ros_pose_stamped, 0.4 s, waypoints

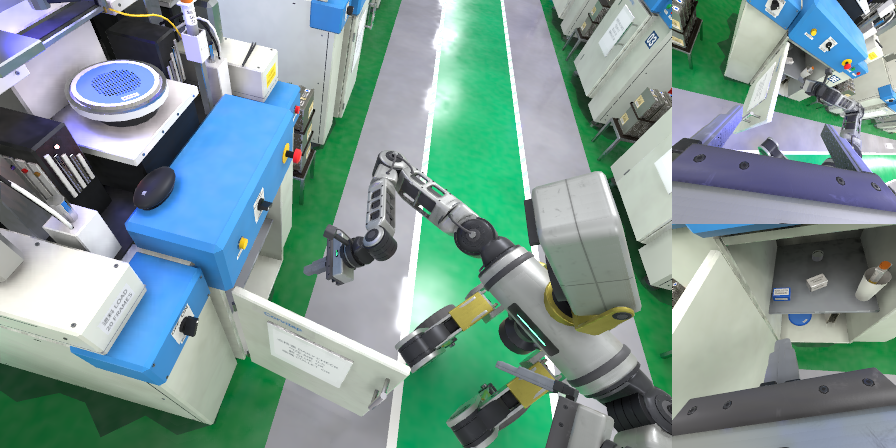R 411 -391 649, 60 -39 -70, -53 -85 2, 0. L 377 43 920, 19 -76 -62, -72 -54 43, 110. Camera 655 -34 1436, -39 -46 -80, -85 52 11
right_pose: {position: {x: 0.4105, y: -0.3906, z: 0.6494}, orientation: {x: 0.888, y: -0.250, z: 0.369, w: 0.116}}
right_gripper: {position: 0.0000}
left_pose: {position: {x: 0.3772, y: 0.0431, z: 0.9198}, orientation: {x: 0.840, y: -0.326, z: 0.250, w: 0.354}}
left_gripper: {position: 0.1100}

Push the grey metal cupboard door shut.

right_pose: {position: {x: 0.4812, y: -0.2660, z: 0.7259}, orientation: {x: 0.929, y: -0.033, z: 0.369, w: 0.017}}
right_gripper: {position: 0.0011}
